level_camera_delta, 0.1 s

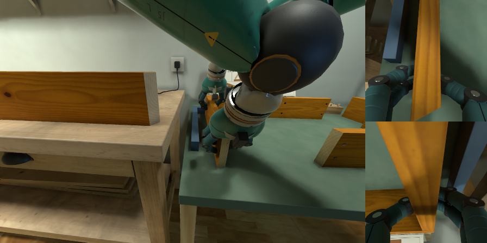R 122 161 522, 5 87 50, -100 0 9, 15, tips 0 -16 144, 12 16 146, -12 16 146. L 99 186 257, 4 83 55, 100 1 -9, 15, tips 0 16 144, 12 -16 146, -12 -16 146. Base. Head 0 25. Camera 234, 0 42 91, 100 0 0

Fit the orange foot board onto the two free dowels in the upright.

R502500517502500500485t500533480i500474488m500474488 L501502518501500499485t500467480i500528486m500527487 B500500500
